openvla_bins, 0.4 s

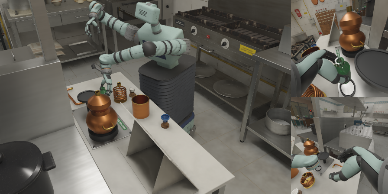R -330 -412 1675, 44 89 -4, -78 36 -51, 46, tips 13 10 105, 18 69 105, 3 68 105. L -252 -25 1553, -36 92 16, -69 -38 62, 42, tips 13 -11 104, 17 -65 105, 4 -67 105. Base. Camera 927, -3 -84 -54

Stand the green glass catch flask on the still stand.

128 128 128 128 128 128 148 128 128 128 128 128 128 128 128 128 123 152 153 129 124 125 87 128 128 128 128 128 128 128 128 128 128 128 128
